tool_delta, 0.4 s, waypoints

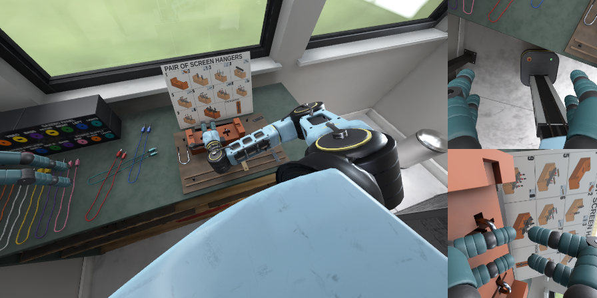R -76 522 426, -28 34 90, -2 -94 35, 11, tips 19 -14 109, 19 13 109, -19 14 109, -19 -17 109. L -342 250 62, 0 100 0, 81 0 59, 112, tips 19 66 131, 19 -66 131, -19 -66 131, -19 66 131. Base. Head -36 58. Camera 629, 0 85 52, 100 0 0

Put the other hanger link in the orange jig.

R500504482500500500501t500500500i500501499m500500500r500502500 L500500500 B500500500
